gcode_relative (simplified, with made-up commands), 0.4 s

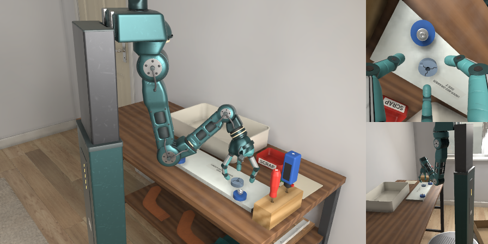R 386 -166 858, 0 0 -100, -43 90 0, 81, tips 0 -55 153, 40 23 153, -39 23 152. Base. Camera -271 -1046 1548, 39 83 -41, 90 -43 1

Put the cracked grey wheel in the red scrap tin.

G91 G1 X3.3 Y8.2 Z-1.0 A0.0 B0.0 C0.0 S66.9
M100 (thumb) 0.0 3.3 0.0
M100 (index) 0.0 -0.5 0.0
M100 (middle) 0.1 -0.5 0.0
